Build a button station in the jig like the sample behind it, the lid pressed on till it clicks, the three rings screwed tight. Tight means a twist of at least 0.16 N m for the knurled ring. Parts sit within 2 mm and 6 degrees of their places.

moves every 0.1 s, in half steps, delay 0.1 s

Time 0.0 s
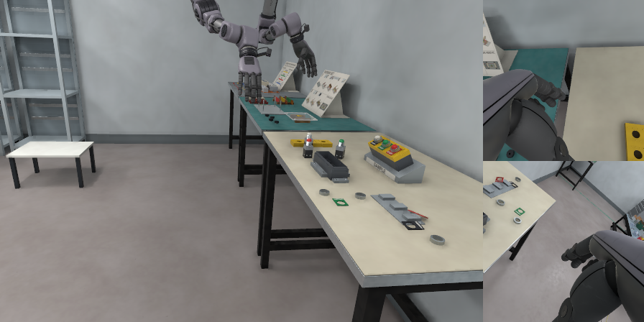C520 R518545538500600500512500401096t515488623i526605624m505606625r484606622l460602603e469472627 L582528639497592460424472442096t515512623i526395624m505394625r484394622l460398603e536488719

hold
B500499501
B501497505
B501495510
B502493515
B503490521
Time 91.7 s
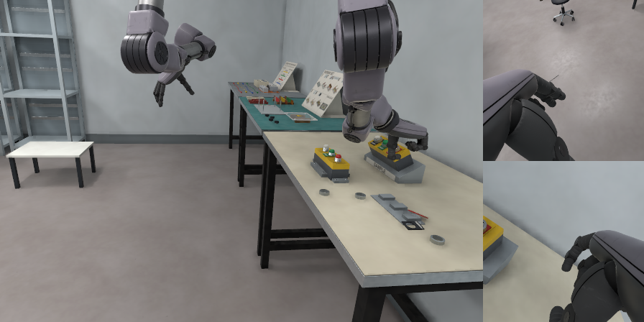C520 R627571465534593511593465512028t516517609i524576610m505543574r489540566l473538559e557497390 L448550550523592533595472512096t515512623i526395624m505394625r484394622l460398603e448510457

R474478422491508501500t500500499m500500501r500500501l500500501
R470486412486510500500m500500501r500500501l500500501
R470502408486512500500
R473522413488512500500
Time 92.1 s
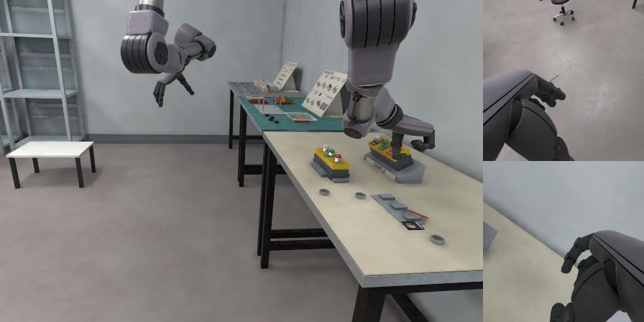C520 R623567450534594503593466510025t516518608i523574610m505543574r489540566l473538560e555489382 L448550550523592533595472512096t515512623i526395624m505394625r484394622l460398603e448510457

R477550427491512501500
R481574441495512503500
R484582453505510508500
R488582458511508514500
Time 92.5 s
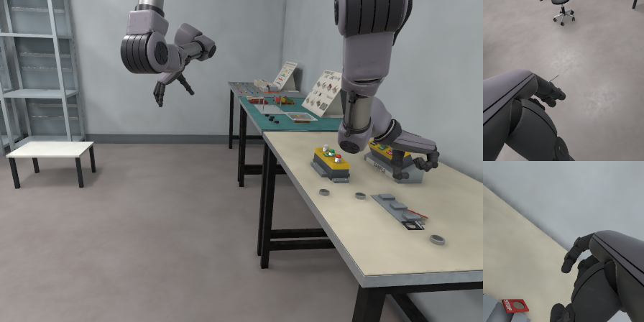C520 R617579432532594495595468503026t516518608i523574610m505543574r489540566l473538560e552488381 L448550550523592533595472512096t515512623i526395624m505394625r484394622l460398603e448510457

R494566464513504518500
R495550473515502516500
R497534481512502511500
R498520489507500507500
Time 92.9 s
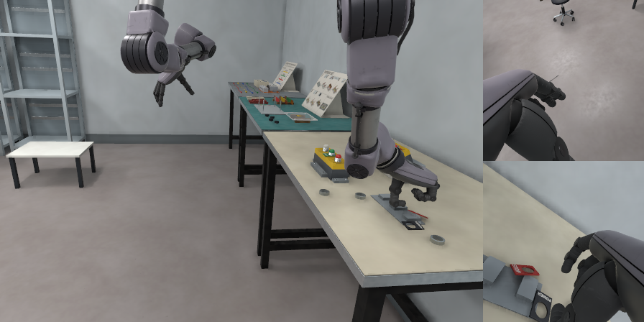C520 R615592426523597503597477498026t516518608i523574610m505543574r489540566l473538560e554488381 L448550550523592533595472512096t515512623i526395624m505394625r484394622l460398603e448510457

R500510496503500505500
hold
hold
hold
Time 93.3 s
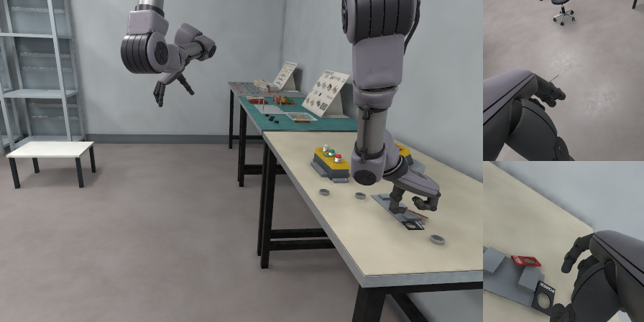C520 R615595424519598506598481497026t516518608i523574610m505543574r489540566l473538560e556488381 L448550550523592533595472512096t515512623i526395624m505394625r484394622l460398603e448510457

hold
R503506501502500506500
R506514501505498511500
R511522502506498517500
R513528501507498522500
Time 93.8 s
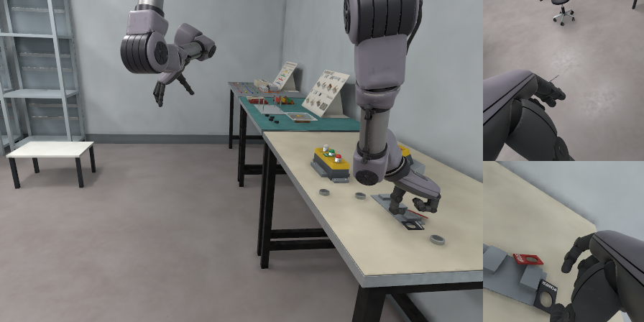C520 R615596425515599508599485497026t516518608i523574610m505543574r489540566l473538560e557488381 L448550550523592533595472512096t515512623i526395624m505394625r484394622l460398603e448510457

R511530502507498519500
R510530501505500516500
R504526500504500510500
R500518500
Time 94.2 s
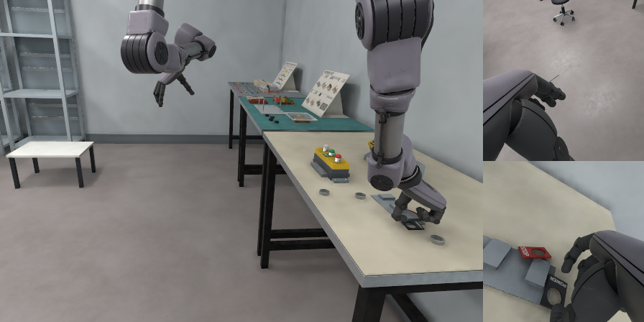C520 R617603425500599513600500497026t516518608i523574610m505543574r489540566l473538560e563491384 L448550550523592533595472512096t515512623i526395624m505394625r484394622l460398603e448510457

R499510498
hold
R500500500498500501500
hold
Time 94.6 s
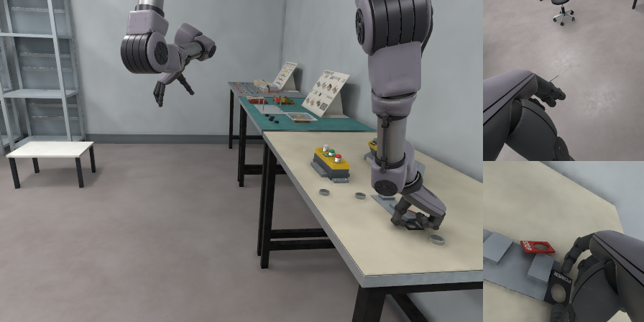C520 R617605425500599513600501497026t516518608i523574610m505543574r489540566l473538560e563492385 L448550550523592533595472512096t515512623i526395624m505394625r484394622l460398603e448510457

hold
Rt500499501i500501500
Rt500498501i500502500
R500502500t500498500
hold
R500502500
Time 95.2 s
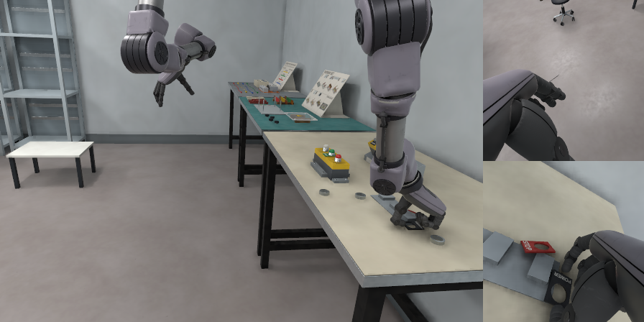C520 R617605425499599513600501497028t516516608i524576610m505543574r489540566l473538560e563492385 L448550550523592533595472512096t515512623i526395624m505394625r484394622l460398603e448510457

R500502500
R500504500
hold
hold
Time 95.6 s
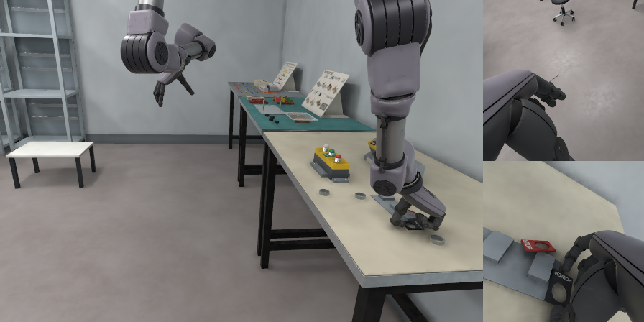C520 R617606425499599512600501498029t516516608i524576610m505543574r489540566l473538560e563492385 L448550550523592533595472512096t515512623i526395624m505394625r484394622l460398603e448510457

R501502502
hold
Ri500501500
R498502501
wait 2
Rt500501500i500499500
Rt500504500i500496500
hold
Rt500505500i500495500
